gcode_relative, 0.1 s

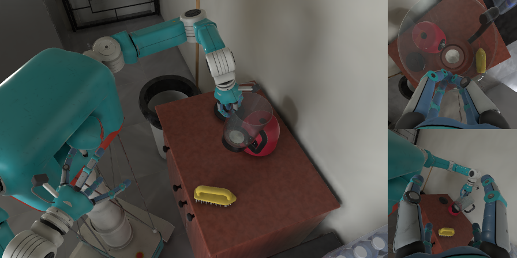R 293 -102 506, -1 100 -7, 97 0 -25, 126, tips 0 -73 123, 72 0 123, 0 72 123, -72 0 123. L 475 322 357, 23 12 -97, 82 -55 12, 7, tips 0 -3 120, 9 0 121, 0 -24 129, -19 0 128. Camera 637 -320 1113, -26 54 -80, 90 43 0

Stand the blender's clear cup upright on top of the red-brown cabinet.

T2 G91 G1 X3.2 Y-13.4 Z-17.6 A-0.1 B0.0 C1.1 S0.0
